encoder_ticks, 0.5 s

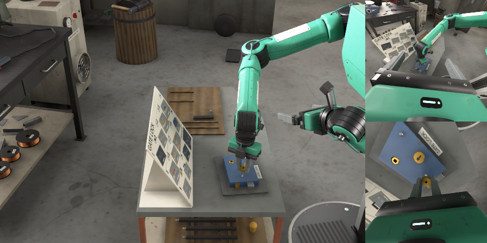R joints 73 5 -97 75 -105 78 -157, 580 72 77, -1 -1 -100, -76 65 0, 23. L joints 23 58 4 118 117 -74 141, 498 287 448, 25 -89 -37, -97 -26 -4, 110. Torso joints 732. Base. Camera 996 1310 1152, -13 -82 -56, -99 16 -1
2874,2111,950,2906,855,2938,258,23,2309,2703,2092,3391,3383,1204,3654,110,732,0,0,2048

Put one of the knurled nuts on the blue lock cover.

2867,2112,946,2901,849,2927,254,14,2308,2702,2093,3391,3383,1204,3653,110,732,0,0,2048
